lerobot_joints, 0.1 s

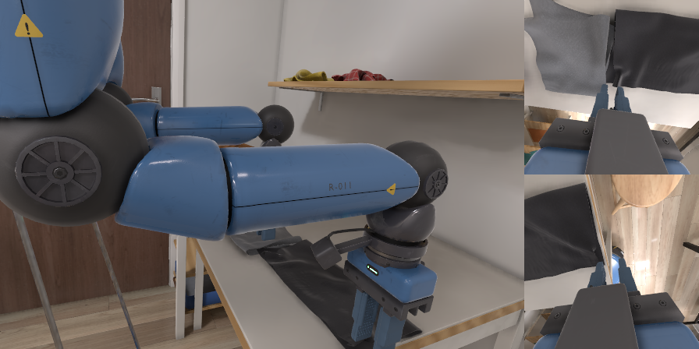R joints 3 -2 95 0 -93 -3, 426 -233 41, 0 0 -100, 0 -100 0, 26. L joints -25 1 95 0 -95 25, 411 61 60, 2 0 -100, -1 -100 0, 16. Torso joints 734. Base. Camera 134 -460 336, 43 87 -25, 90 -42 8
{"right_j1.pos": 2.9, "right_j2.pos": -1.5, "right_j3.pos": 94.5, "right_j4.pos": 0.0, "right_j5.pos": -93.0, "right_j6.pos": -2.9, "right_grip.pos": 28, "left_j1.pos": -25.3, "left_j2.pos": 0.8, "left_j3.pos": 95.3, "left_j4.pos": -0.4, "left_j5.pos": -95.3, "left_j6.pos": 24.9, "left_grip.pos": 17, "t1.pos": 734.3, "forward.pos": 0.0, "left.pos": 0.0, "turn_left.pos": 0.0}

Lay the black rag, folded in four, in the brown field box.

{"right_j1.pos": 3.3, "right_j2.pos": -2.0, "right_j3.pos": 97.8, "right_j4.pos": 0.0, "right_j5.pos": -95.9, "right_j6.pos": -3.3, "right_grip.pos": 53, "left_j1.pos": -24.7, "left_j2.pos": 1.1, "left_j3.pos": 97.0, "left_j4.pos": -0.8, "left_j5.pos": -96.5, "left_j6.pos": 24.3, "left_grip.pos": 53, "t1.pos": 734.3, "forward.pos": 0.0, "left.pos": 0.1, "turn_left.pos": 0.0}
